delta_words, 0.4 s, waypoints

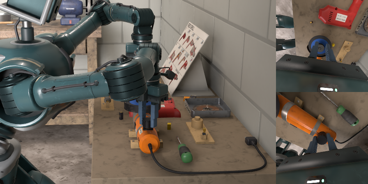R 35 471 1305, 0 100 0, 78 0 -62, 31. L 17 398 1549, -1 100 0, 100 1 6, 24. Base. Camera 1367, 0 28 96, 100 -1 0

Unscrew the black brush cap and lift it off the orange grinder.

R up 4 cw 24 open 15 L right 0 ccw 1 B500500500
